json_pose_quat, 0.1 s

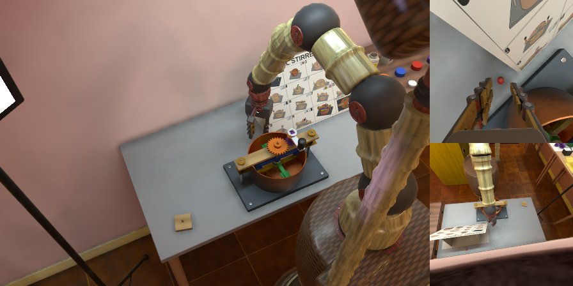R 581 -73 861, 0 0 -100, -85 -53 0, 38. Camera -149 565 2067, 52 -31 -79, -59 -81 -7
{"arm": {"position": [0.581, -0.073, 0.861], "rotation": [0.001, 0.876, -0.483, -0.001], "gripper": 0.038}}

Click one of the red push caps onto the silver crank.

{"arm": {"position": [0.581, -0.073, 0.857], "gripper": 0.028}}
